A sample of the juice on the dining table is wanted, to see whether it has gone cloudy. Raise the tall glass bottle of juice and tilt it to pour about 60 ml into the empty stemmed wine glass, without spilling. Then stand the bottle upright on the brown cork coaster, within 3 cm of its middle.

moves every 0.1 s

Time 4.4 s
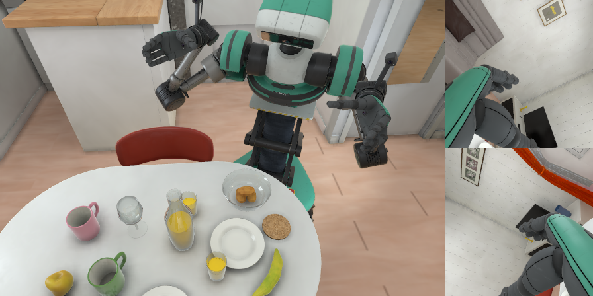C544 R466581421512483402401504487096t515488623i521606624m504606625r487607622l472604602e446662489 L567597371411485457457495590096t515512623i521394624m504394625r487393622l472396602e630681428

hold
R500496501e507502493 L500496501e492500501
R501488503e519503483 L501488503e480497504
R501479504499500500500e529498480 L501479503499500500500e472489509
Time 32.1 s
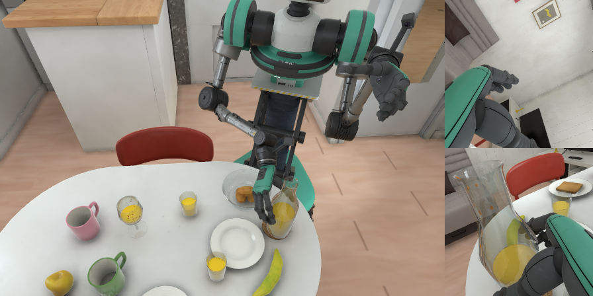C544 R544684372552567447434493426096t518490623i521604625m504604626r487601622l472598606e489665487 L567574370411485457457496590096t515512623i521394624m504394625r487393622l472396602e603662442

R492489509l500508496
R488484512t498499500r500504500l499506497
R486480514
R484476515e480495508
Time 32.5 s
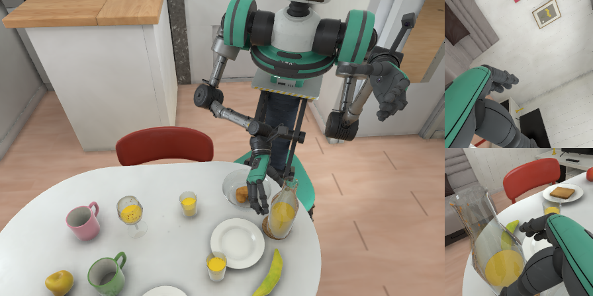C544 R538677378552567447433493426096t516487623i521606624m504606626r487607622l472604602e484665491 L567574371411485457457496590096t515512623i521394624m504394625r487393622l472396602e603662442

R483475516
R485476515
R488481513
R492486508
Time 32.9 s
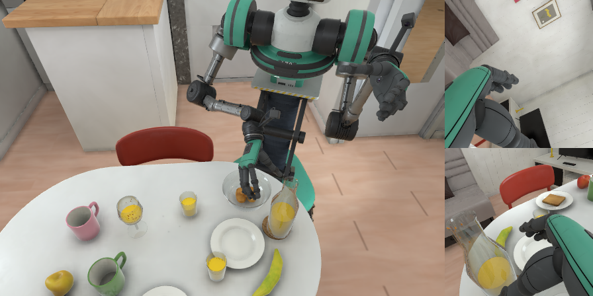C544 R533668383552567447433493426096t516487623i521606624m504606626r487607622l472605602e477663494 L567574371411485457457496590096t515512623i521394624m504394625r487393622l472396602e603662442

R495491504
R498496502
hold
hold
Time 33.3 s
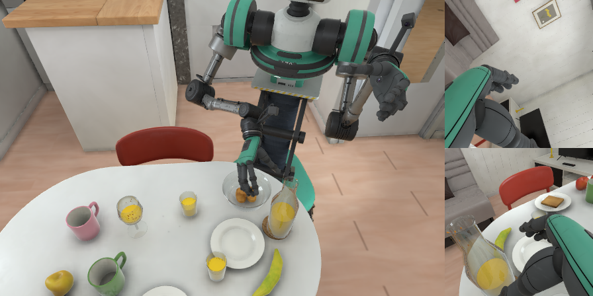C544 R532666384552567447433493426096t516487623i521606624m504606626r487607622l472605602e476663495 L567574370411485457457496590096t515512623i521394624m504394625r487393622l472396602e603662442

hold
hold
hold
R500501499
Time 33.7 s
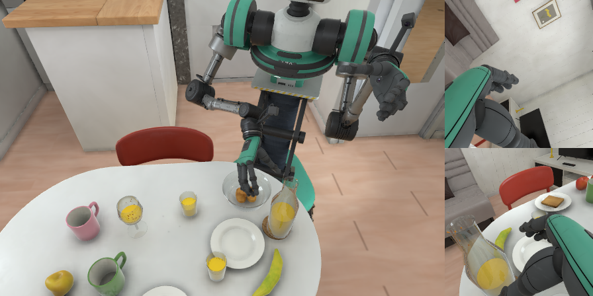C544 R532666384552567447434493426096t516487623i521606624m504606626r487607622l472605602e476663495 L567574371411485457457496590096t515512623i521394624m504394625r487393622l472396602e603662442

hold
R500500500
hold
hold
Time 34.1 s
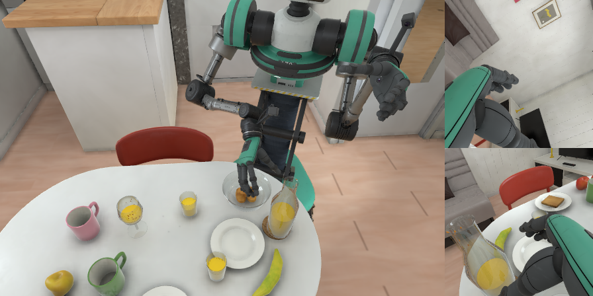C544 R532667384552567447434493426096t516487623i521606624m504606626r487607622l472605602e476663495 L567574371411485457457496590096t515512623i521394624m504394625r487393622l472396602e603662442

hold
hold
hold
hold
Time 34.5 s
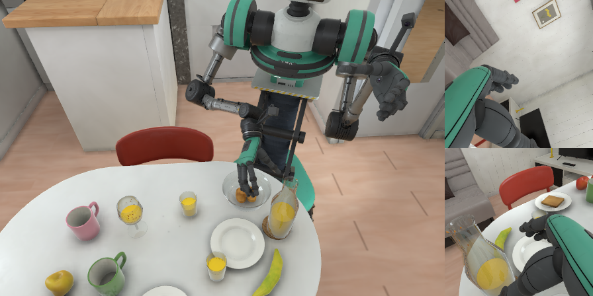C544 R532667384552567447434493426096t516487623i521606624m504606626r487607622l472605602e476663495 L567574371411485457457496590096t515512623i521394624m504394625r487393622l472396602e603662442

hold
hold
hold
hold
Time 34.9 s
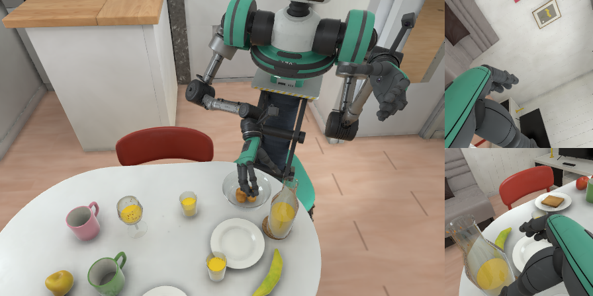C544 R532667384552567447434493426096t516487623i521606624m504606626r487607622l472605602e476663495 L567574371411485457457496590096t515512623i521394624m504394625r487393622l472396602e603662442

hold
hold
hold
hold
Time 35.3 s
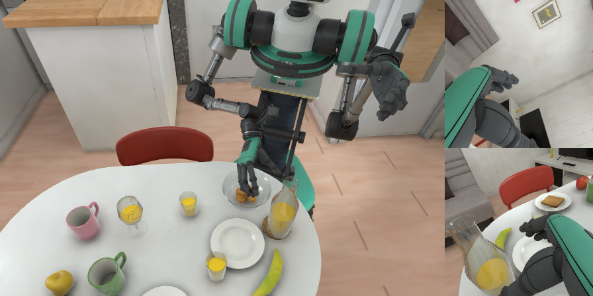C544 R532667384552567447434493426096t516487623i521606624m504606626r487607622l472605602e476663495 L567574371411485457457496590096t515512623i521394624m504394625r487393622l472396602e603662442

done
